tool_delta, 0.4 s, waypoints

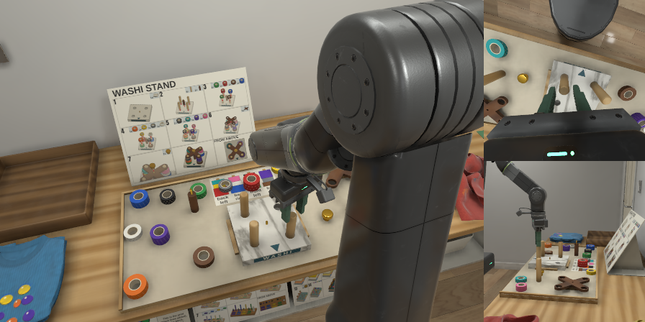R 99 609 476, 0 100 0, -83 0 -56, 34. Base. Camera 741, -2 68 73, 100 3 0

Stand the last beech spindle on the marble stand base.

R508437461500500503509 B500500500
